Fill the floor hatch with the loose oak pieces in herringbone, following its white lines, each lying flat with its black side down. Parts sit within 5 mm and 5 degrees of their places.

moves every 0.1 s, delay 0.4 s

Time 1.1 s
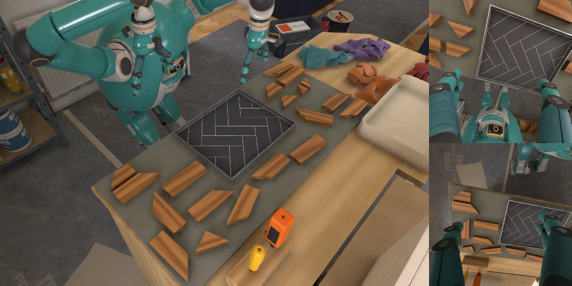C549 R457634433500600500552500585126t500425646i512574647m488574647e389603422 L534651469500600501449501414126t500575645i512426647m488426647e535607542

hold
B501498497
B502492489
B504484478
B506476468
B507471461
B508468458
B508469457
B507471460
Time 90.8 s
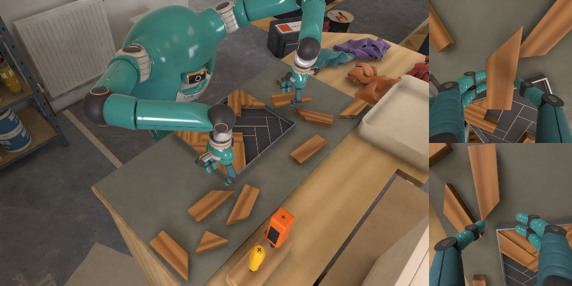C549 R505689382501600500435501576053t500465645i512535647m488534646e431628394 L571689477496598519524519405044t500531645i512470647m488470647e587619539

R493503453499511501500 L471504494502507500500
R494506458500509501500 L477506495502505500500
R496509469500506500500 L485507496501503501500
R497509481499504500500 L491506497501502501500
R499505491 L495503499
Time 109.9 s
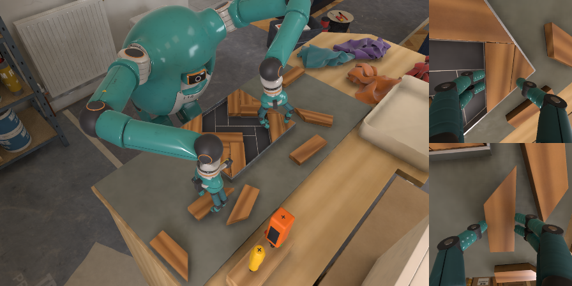C549 R497696369500600501570501428044t500469646i512530647m488530647e427637392 L559696452523597501597477500053t500536645i512465647m488465647e573612515

R501500551502487503500e502496501 L511496489500509502500
R502500552503486504500e507498500 L513499488501511503500
R502499552503486504500e512497500 L516498485501515504500
R502500552503486504500 L519499482501517504500
R501500553502486504500 L520501481501519504500
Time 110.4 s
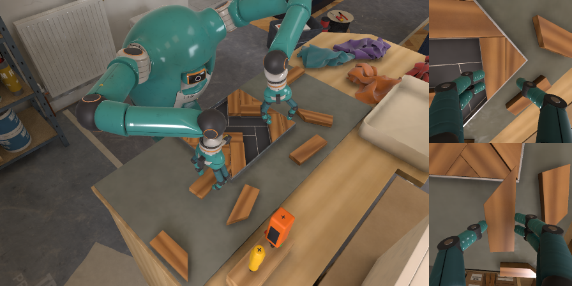C549 R497689382497600502578504438044t500469646i512530647m488530647e426632393 L560690450521598499598479493053t500536645i512465647m488465647e573610517

R501500552502486504500 L520500481501520505500
R502500552502485504500 L521500481502520505500
R502500552502486504500 L521501481502520504500
R502500553502487504500e536496506 L520502481502519503500
R502500552501487504500e540495509 L519503481502517503500
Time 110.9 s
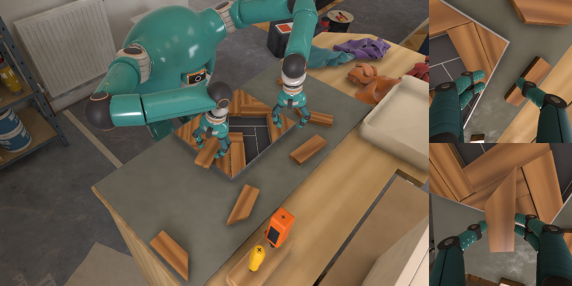C549 R498689414488599504592513463044t500469646i512530647m488530647e433631394 L569689440513599497592487463053t500536645i512465647m488465647e576617515

R501503549501488504500e539497510 L517505483502515502500
R501506543501490503500e536497512 L515507486502512502500
R501508531501493502500e527502509 L511507490502509501500
R501508519501496501500e518505506 L506505493501506500500
R500506509e508502503 L503504496500503500500
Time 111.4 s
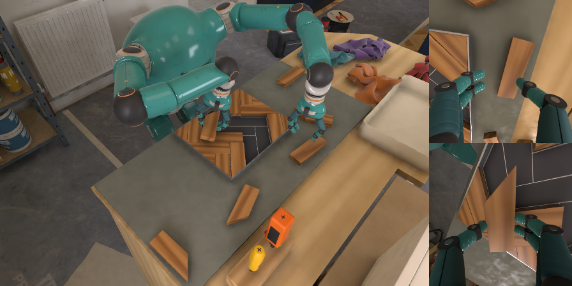C549 R499689443480598502597520488044t500469646i512530647m488530647e451629396 L580690430503600498574497433053t500536645i512465647m488465647e574626506

Re502500501
L500501500500500500500
hold
hold
hold
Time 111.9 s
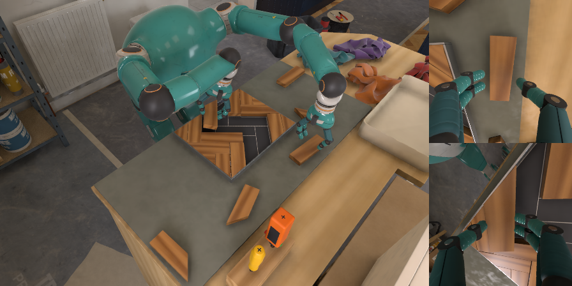C549 R499692458476597501597524500044t500469646i512530647m488530647e465630401 L585693425500600501563501423053t500536645i512465647m488465647e569633498

hold
R500505500 L500502500
R500510500 L501505501
R500510500 L501509501500499500500
R501508500 L501511501
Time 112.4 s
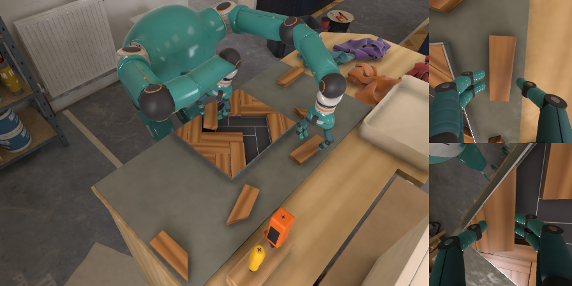C549 R499693458476597501597524500044t500469646i512530647m488530647e464630401 L585693425500600501563501423053t500536645i512465647m488465647e569633498

R500507500 L500511501
R500505500 L500509500
R499504500 L500508500
R498503499 L500508500
R497502499 L500507500
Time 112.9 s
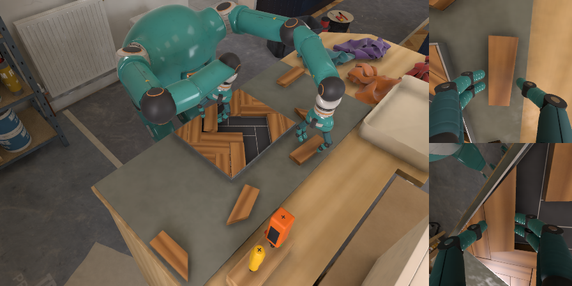C549 R499697458476597501597524500044t500469646i512530647m488530647e465633400 L585697426500600501564501423053t500536645i512465647m488465647e570634498

R497501499 L500506500
R498500499
hold
hold
R500500500499499500500t500510497i500492498m500491498 Lt500496500i500504500m500504500
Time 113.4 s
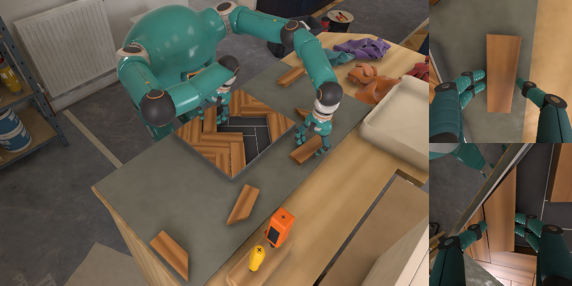C549 R498699457476597501597524500044t500469646i512530647m488530647e465634400 L585701426500600501564501423053t500536645i512465647m488465647e570636498

Rt500503499i500497499m500497499 Lt500495500i500505500m500505500
R500500500500500500500t500499500i500501500m500501500 Lt500495500i500505500m500505500
Rt500498500i500502500m500502500 Lt500501500i500505500m500505500
Rt500497500i500503500m500503500 Lt500497500i500502500m500502500
Ri500503500m500503500 Lt500492498i500505499m500505499
Rt500498500i500502500m500502500 Lt500486497i500508498m500508498
